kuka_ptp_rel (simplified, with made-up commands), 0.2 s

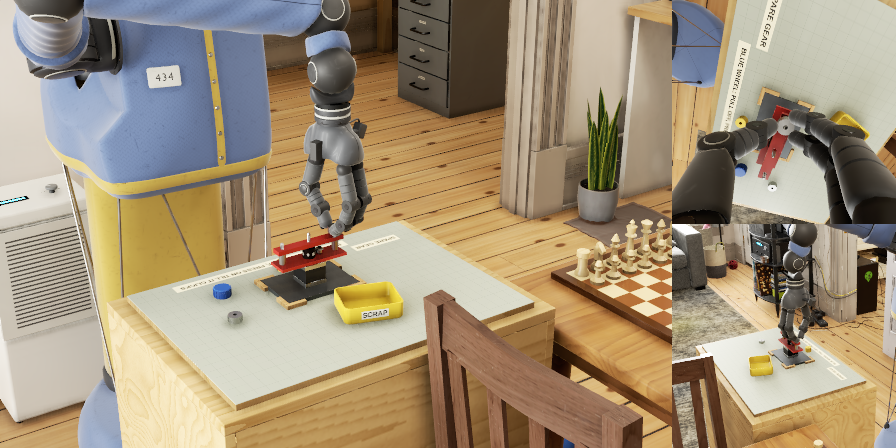R joints 115 16 -105 105 -77 21 157, 695 49 121, 1 -1 -100, 93 36 0, 13, tips 0 -19 177, 15 15 179, -15 17 178. Torso joints 526. Camera 2249 -754 894, -81 42 -41, 47 88 -1

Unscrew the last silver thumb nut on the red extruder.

PTP_REL {A1 0.51, A2 0.08, A3 -0.69, A4 0.27, A5 0.85, A6 0.22, A7 -12.63}
GRIP(0.0)
SET_thumb({thumb_x 0.0, thumb_y 3.0, thumb_z -1.1})
SET_index({index_x 0.0, index_y -2.2, index_z -1.0})
SET_middle({middle_x 0.0, middle_y -2.2, middle_z -1.0})
